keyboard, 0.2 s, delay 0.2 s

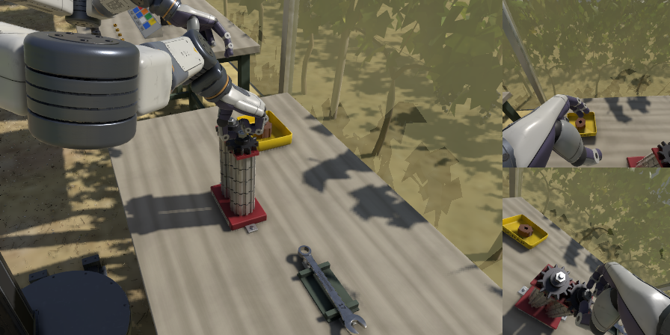R -12 459 699, 0 100 -1, 91 1 40, 13, tips 17 27 107, 17 67 108, 6 43 73, -10 40 64, -21 39 58. L -87 385 961, 36 82 -45, -78 0 -62, 69, tips 15 -5 124, 24 -89 126, 6 -89 125, -10 -40 66, -21 -39 59. Base. Camera 677, 1 61 79, 100 -1 0

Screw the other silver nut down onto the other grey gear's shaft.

R> q14 x1 ring 0 0 1 L> x1
